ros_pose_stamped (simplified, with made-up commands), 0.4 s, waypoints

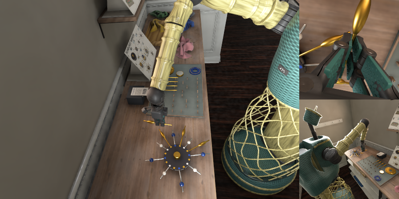R 796 -55 97, -1 0 -100, -46 -89 1, 5. Camera 869 554 966, -4 -68 -73, -97 20 -13
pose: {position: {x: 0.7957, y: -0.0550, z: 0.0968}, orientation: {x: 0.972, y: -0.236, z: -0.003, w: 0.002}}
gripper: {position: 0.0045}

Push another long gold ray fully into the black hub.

pose: {position: {x: 0.8774, y: 0.0497, z: 0.0816}, orientation: {x: 0.966, y: -0.260, z: -0.001, w: 0.000}}
gripper: {position: 0.0000}
